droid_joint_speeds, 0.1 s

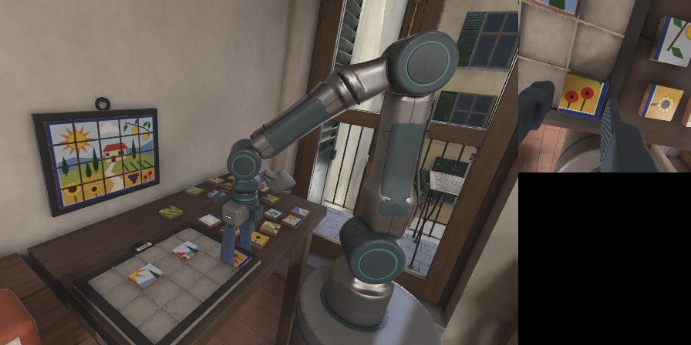R joints -25 -3 136 -7 51 -148, 319 104 908, -1 -12 -99, -5 -99 12, 61. Torso joints 46. Base. Camera 27 610 1332, 44 -83 -35, -86 -50 10

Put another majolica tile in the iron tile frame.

[0.18, -0.11, 0.00, 0.02, 0.10, 0.14, 0.33, 0.000, 0.000, 0.000, 0.00]
